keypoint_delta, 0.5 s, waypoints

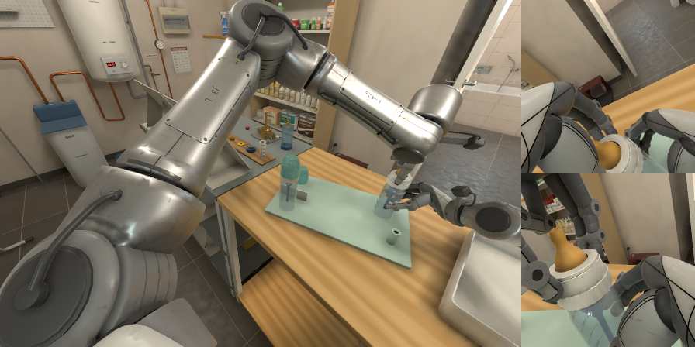R 392 421 457, -69 58 43, 52 -2 85, 47, tips 13 19 134, 25 82 135, 7 83 135, -11 80 131. L 392 332 459, -1 100 0, -56 -1 -83, 43, tips 13 -19 134, 25 -78 135, 7 -77 135, -11 -47 60. Base. Camera 500, 0 58 81, 100 0 0

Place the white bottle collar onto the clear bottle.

R500502500507499512492499488t500536490i498480495m499487497r500495499 L499503501489500547514499451t501472493i498515497m500512496r500500500 B500500500
